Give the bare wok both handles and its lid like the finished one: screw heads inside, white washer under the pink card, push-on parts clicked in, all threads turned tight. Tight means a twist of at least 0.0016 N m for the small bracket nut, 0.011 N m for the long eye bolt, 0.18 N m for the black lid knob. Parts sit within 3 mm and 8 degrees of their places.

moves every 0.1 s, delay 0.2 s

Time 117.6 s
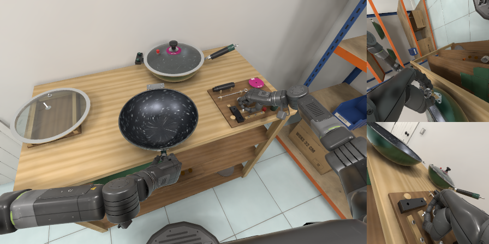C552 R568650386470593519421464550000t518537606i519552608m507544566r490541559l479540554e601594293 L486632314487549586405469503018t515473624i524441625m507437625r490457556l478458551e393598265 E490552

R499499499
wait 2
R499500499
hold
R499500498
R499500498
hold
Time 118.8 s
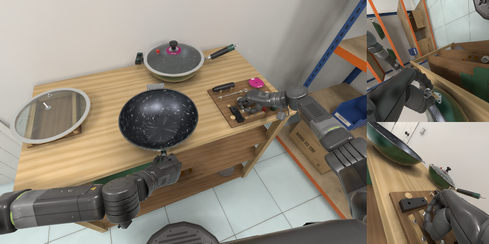C552 R568651386470593519421464550000t518537606i519552608m507544566r490541559l479540554e601594293 L486632314487549586405469503018t515473624i524441625m507437625r490457556l478458551e393598265 E490552

hold
hold
Rt500502499i500498499
Rt501500500i500499500
Rt500499500i500501500
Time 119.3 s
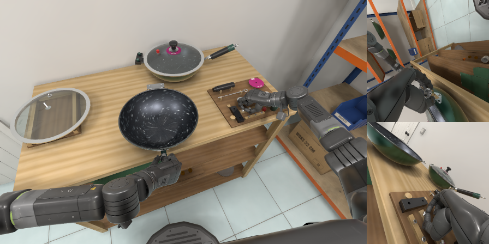C552 R568651386470593519421464550000t517537606i519552608m507544566r490541559l479540554e601594293 L486632314487549586405469503018t515473624i524441625m507437625r490457556l478458551e393598265 E490552

Rt500498500i500502500
Rt500497500i500503500
Rt500494501i499509500m500500502r500500502l500500502
Rt500496500m500500505l500500503
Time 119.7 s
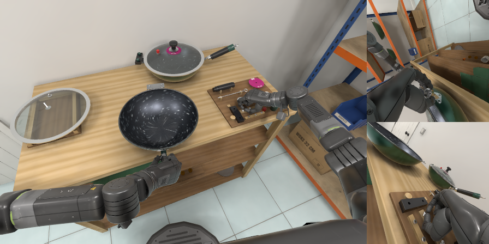C552 R568651386470593519421464550000t518536606i519554608m507544566r490541559l479540554e601594293 L486632314487549586405469503018t515473624i524441625m507437625r490457556l478458551e393598265 E490552

Rt500499500m499500506
Rm499500505r500500502
Rl500500502
Rr499500502
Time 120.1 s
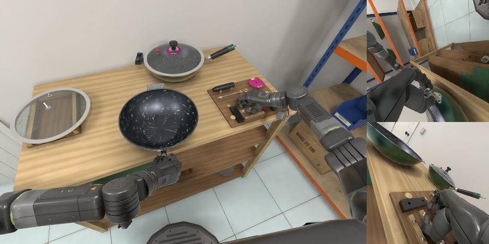C552 R568651386470593519421464550006t518532606i518562608m506543572r490541562l478540557e601594293 L486632314487549586405469503018t515473624i524441625m507437625r490457556l478458551e393598265 E490552

Rm500500501r499500502
R500498499r500500502l500499501
R500497499
Rr500499501l501499501
Rr500499501
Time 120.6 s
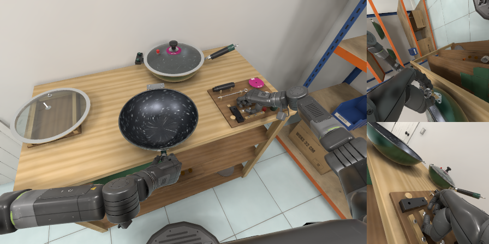C552 R568651386470593519421464550006t518532606i518562608m506543574r490541565l478540559e601594293 L486632314487549586405469503018t515473624i524441625m507437625r490457556l478458551e393598265 E490552

Lt501478493i499504499
hold
hold
R499496499
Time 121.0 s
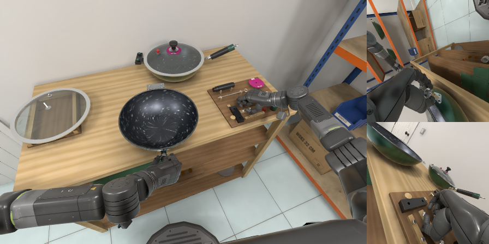C552 R568650386470593519421464550006t518532606i518562608m506543574r490540566l479539560e601594293 L486632314487549586405469503018t516473624i524441625m507437625r490457556l478458551e393598265 E490552

R499493499e504495500
R499491499499503497500e510492497
R499491499498506494500
R498493498496508491500
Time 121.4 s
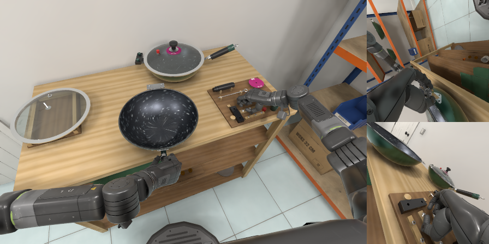C552 R569648386472594519422466552006t518532606i518562608m506543574r490540566l479539560e604592292 L486632314487549586405469503018t516473624i524441625m507437625r490457556l478458551e393598265 E490552

R498494497496510490500
R498494498496511489500
R498496497496511489500
R498495498496511489500
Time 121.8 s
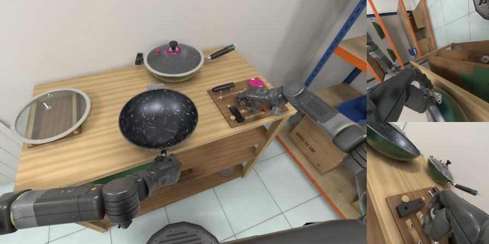C552 R569647385485597517425478562006t518532606i518562608m506543574r490540566l479539560e608589290 L486633314487549586405469503018t516473624i524441625m507437625r490457556l478458551e393598265 E490552

R498496498496510490500
R498496499497509492500
R498497498497507494500
hold
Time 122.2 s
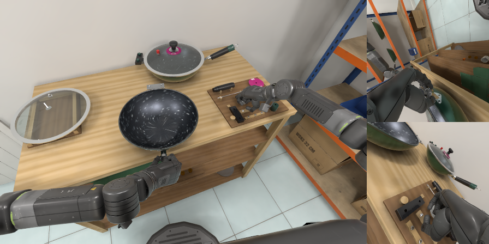C552 R569646385502599512432492573006t518532606i518562608m506543574r490540566l479539560e611584291 L486633314487549586405469503018t516473624i524441625m507437625r490457556l478458551e393598265 E490552

R499498499500501499500
hold
hold
hold
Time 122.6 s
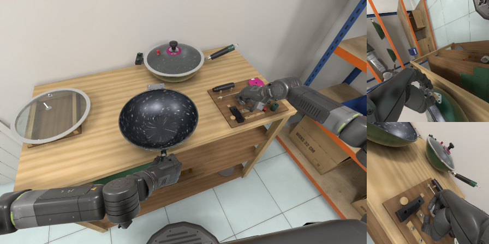C552 R569646384507599511436496577006t518532606i518562608m506543574r490540566l479539560e612582292 L486633314487549586405469503018t516473624i524441625m507437625r490457556l478458551e393598265 E490552

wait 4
R499501499
R499504499
R498508499
R498510499
R498509499500500499500
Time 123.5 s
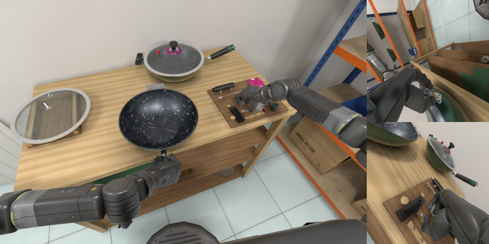C552 R569647384507599510436496577006t518532606i518562608m506543574r490540566l479539560e611583292 L486633314487549586405469503018t516473624i524441625m507437625r490457556l478458551e393598265 E490552

R499507499
R499505499
R499503499
hold
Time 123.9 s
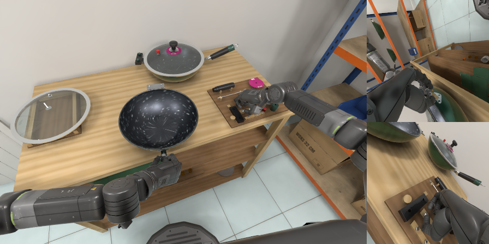C552 R569651384507599510436497577006t518532606i518562608m506543574r490540566l479539560e610585292 L486633314487549586405469503018t516473624i524441625m507437625r490457556l478458551e393598265 E490552

hold
hold
Rt500505500i500495500
hold
Ri501495500
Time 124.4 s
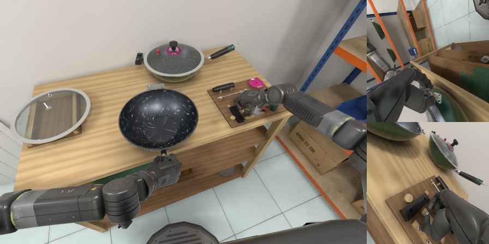C552 R568652384507599510436497577005t518533606i518562608m506543574r490540566l479539560e609585292 L486633314487549586405469503018t516473624i524441625m507437625r490457556l478458551e393598265 E490552

Ri501494500
Rt500496500
Rt500498499i500499498
Rt500500498i500500498m500500498r500500498l500500498
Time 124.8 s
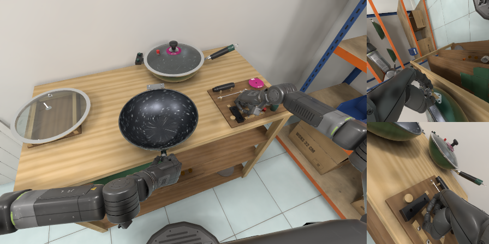C552 R568652384507599510436497577000t517536607i519556609m506543574r490540566l479539560e610585292 L486633314487549586405469503018t516473624i524441625m507437625r490457556l478458551e393598265 E490552

Rt500503499i500498499m500500497r500500497
R499500499m500500497r500500497l500500497
Rm500500497r500501498
Rr500501498l500501498
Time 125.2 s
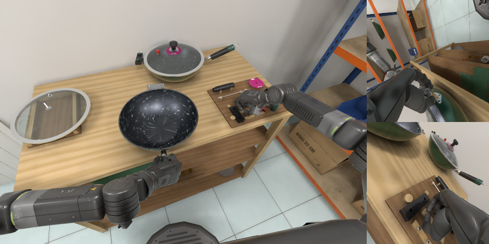C552 R568652384507599510436497577000t517536606i519554607m506543572r490540563l479539558e610585292 L486633314487549586405469503018t516473624i524441625m507437625r490457556l478458551e393598265 E490552

Rt500502499m500500498
R500500500i500498499
Rr500500499
R499499499
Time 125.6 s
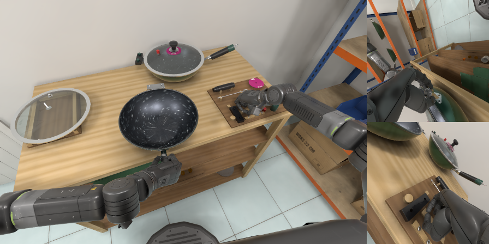C552 R568652384507599510436497577000t517536605i519554607m506543569r490541561l478540556e609585292 L486633314487549586405469503018t516473624i524441625m507437625r490457556l478458551e393598265 E490552

hold
hold
hold
hold
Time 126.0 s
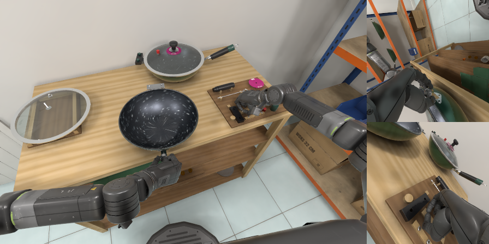C552 R568652384507599510436497577000t517536605i519553607m506543569r490541561l478540555e609585292 L486633315487549586405469503018t516473624i524441625m507437625r490457556l478458551e393598265 E490552

hold
hold
hold
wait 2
R499498499 Lt499478494m498517492
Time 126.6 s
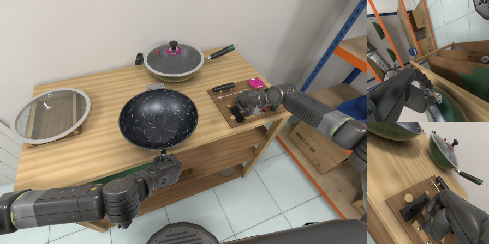C552 R568652384507599510436497577000t517536605i519553607m506543569r490541561l478540555e609585292 L486633314487549586405469503018t516473624i524441625m507437625r490457556l478458551e393598265 E490552

R500496499
R500494500
R499492500
R499489499
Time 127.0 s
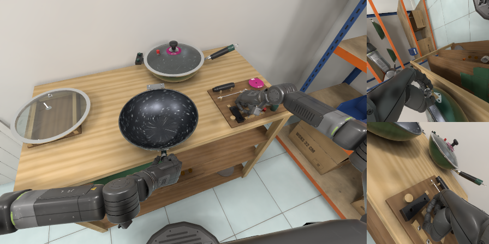C552 R569652384507599510436497577000t517536605i519553607m506543569r490541561l478540555e610585292 L486633314487549586405469503018t516472624i524440625m504437625r490457556l478458551e393598265 E490552

R499486499
R500484499
R499483500 Lt498478492i499505498m501516492
R499486500
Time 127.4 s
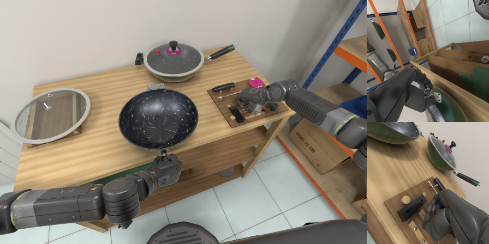C552 R568648384507599510436497577000t517536605i519553607m506543569r490541561l478540555e611584292 L486633314487549586405469503018t516472625i524440625m504437625r490457556l478458551e393598265 E490552

R499489499
hold
R500497499
hold
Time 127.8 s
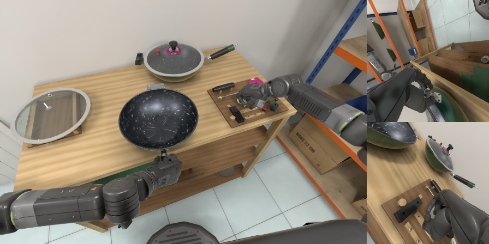C552 R568643384507599510436497577000t517536605i519553607m506543569r490541561l478540555e612582292 L486633314487549586405469503018t516472624i524441625m505437625r490457556l478458551e393598265 E490552

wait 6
R498502499
R498506499
R499510498
R499512498
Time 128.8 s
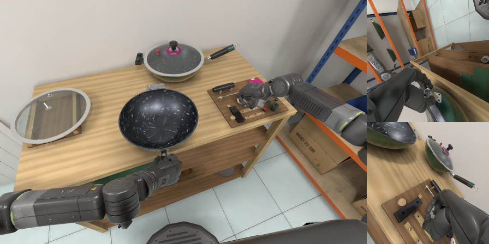C552 R568643384507599510436497577000t517536605i519553607m506543569r490541561l478540555e612582292 L486633314487549586405469503018t516472624i524441625m505437625r490457556l478458551e393598265 E490552

R498512499 Lt497478493m501517492
R498509499
R499506499
R499503499
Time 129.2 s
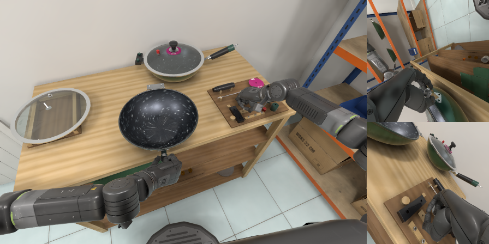C552 R568648384507599510436497577000t517536605i519553607m506543569r490541561l478540555e611584292 L486633314487549586405469503018t515472624i524441625m505437625r490457556l478458551e393598265 E490552

hold
Lt501477492m498518491
hold
hold
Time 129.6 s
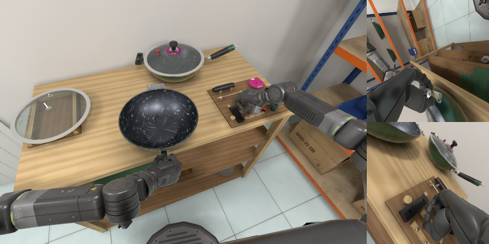C552 R568650384507599510436497577000t517536605i519553607m506543569r490541561l478540555e610585292 L486633314487549586405469503018t513473624i524442625m507437625r490457556l478458551e393598265 E490552

hold
hold
hold
R500499500
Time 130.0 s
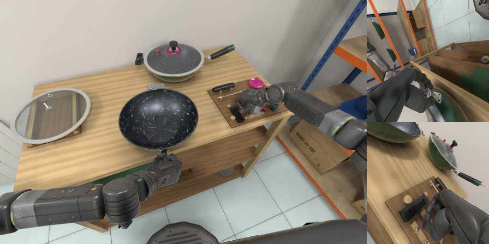C552 R568650384507599510436497577000t517536605i519553607m506543569r490541561l478540555e610585292 L486633314487549586405469503018t514472624i524441625m505437625r490457556l478458551e393598265 E490552

hold
R500500499
hold
R500500499
R499500499
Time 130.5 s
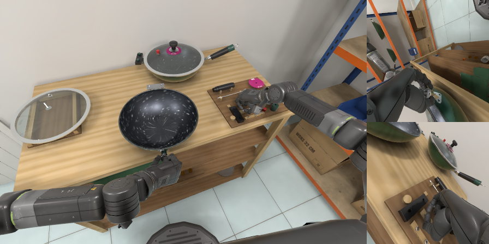C552 R568651384507599510436497577000t517536605i519553607m506543569r490541561l478540555e610585292 L486633314487549586405469503018t514472624i524441625m505437625r490457556l478458551e393598265 E490552

hold
R499500499
hold
hold
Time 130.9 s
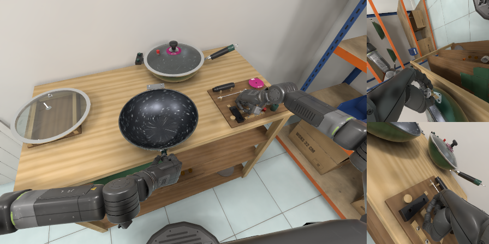C552 R568651384507599510436497577000t517537605i519553607m506543569r490541561l478540555e610585292 L486633314487549586405469503018t514472624i524441625m505437625r490457556l478458551e393598265 E490552

Rt501501500
Lt502477492i499504499
hold
hold
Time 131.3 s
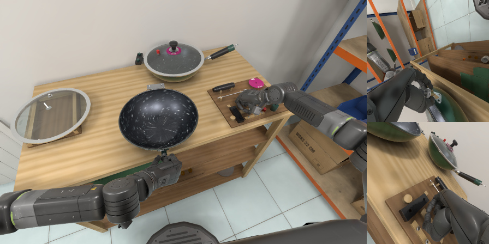C552 R568651384507599510436497577000t517537605i519553607m506543569r490541561l478540555e610585292 L486633315487549586405469503018t514472624i524441625m505437625r490457556l478458551e393598265 E490552

hold
R499498499
hold
R499498499 Lt499478493i499506499
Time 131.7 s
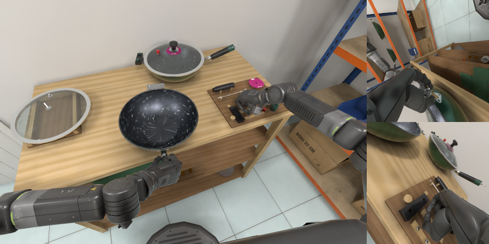C552 R569651384507599510436497577000t518537605i519553607m506543569r490541561l478540555e610585292 L486633314487549586405469503018t516472624i524440625m505437625r490457556l478458551e393598265 E490552

hold
hold
R499499499
hold
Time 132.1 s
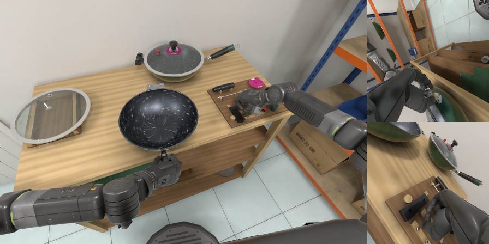C552 R568651384507599510436497577000t518536605i519553607m506543569r490541561l478540555e610585292 L486633314487549586405469503018t516472624i524441626m505437625r490457556l478458551e393598265 E490552

hold
hold
Lt498479493i499505498m500517492
hold
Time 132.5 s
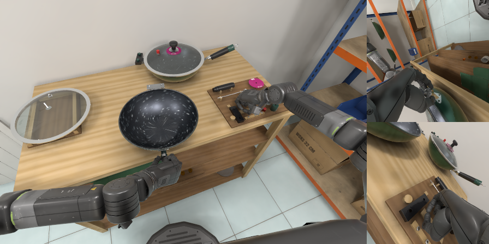C552 R568651384507599510436497577000t518536605i519553607m506543568r490541561l478540555e610585292 L486633314487549586405469503018t516472624i524441626m505437625r490457556l478458551e393598265 E490552

hold
R499498499
hold
R499498499
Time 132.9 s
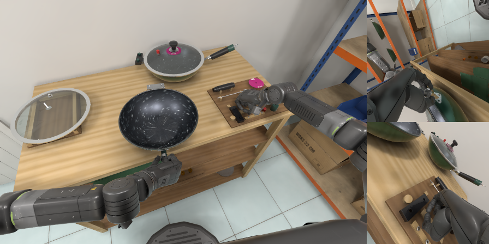C552 R568651384507599510436497577000t518536605i519553607m506543568r490541561l478540555e610585292 L486633314487549586405469503018t515472624i525441625m505437625r490457556l478458551e393598265 E490552

R499498499
hold
R498498498
hold
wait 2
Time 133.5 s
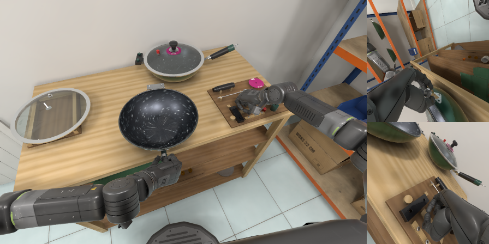C552 R568651384507599510436497577000t518536605i519553607m506543568r490541561l478540555e610585292 L486633314487549586405469503018t515472624i525441625m505437625r490457556l478458551e393598265 E490552

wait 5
R499500499
hold
R499500499
hold
hold
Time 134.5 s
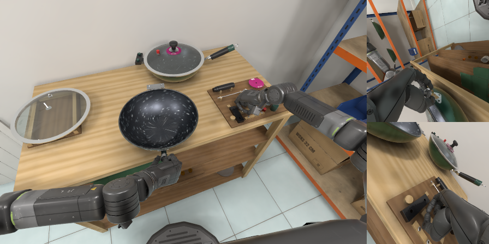C552 R568651383507599510436497577000t518536605i519553607m506543568r490541561l478540555e610585292 L486633314487549586405469503018t515472624i525441625m505437625r490457556l478458551e393598265 E490552

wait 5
R500499500
R500500500
R499501499
R499501499
hold
hold
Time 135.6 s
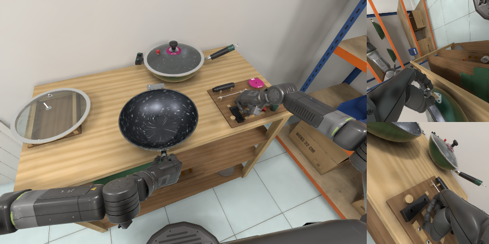C552 R568652384507599510436497577000t518536605i519553607m506543568r490541561l478540555e610585292 L486633314487549586405469503018t515472624i525441625m505437625r490457556l478458551e393598265 E490552

hold
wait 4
Rt500501500
Rt500499500i500499500
Ri500501500
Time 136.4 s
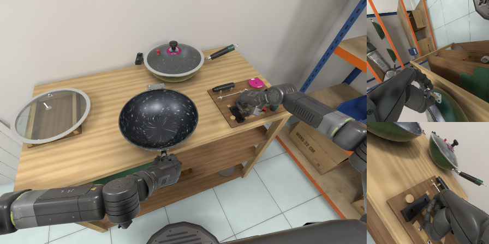C552 R568652384507599510436497577000t518536605i519553607m506543568r490541561l478540555e610585292 L486633314487549586405469503018t515472624i525441625m505437625r490457556l478458551e393598265 E490552

R499499499t500498500i500502500 Lt498479493i498505498
Rt500497500i500503500
Rt500496500i499505500m500500501r500500501
Ri499507500m500500502r500500502l500500502
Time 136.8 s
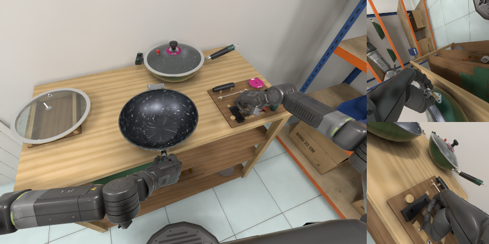C552 R568652384507599510436497577000t518535605i519554607m506543568r490541561l478540555e610585292 L486633314487549586405469503018t515472624i524441625m505437625r490457556l478458551e393598265 E490552

Rt500499501m500500502r500499503l501499503
Rm500500502r500499503
Rm500500502r500500502l500500502
Rm500500502r500500502l500500501
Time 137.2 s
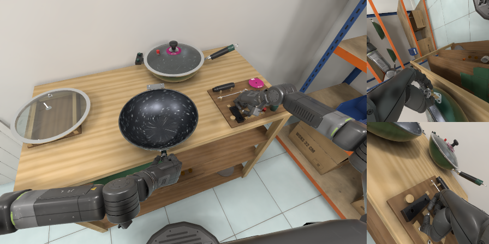C552 R568652384507599510436497577006t518532606i518561607m506543570r490540563l479539558e610585292 L486633314487549586405469503018t514472624i524441625m505437625r490457556l478458551e393598265 E490552

Rm500500502l500500501
Rm500500502
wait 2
R500498500
R501498501
hold
R500499501
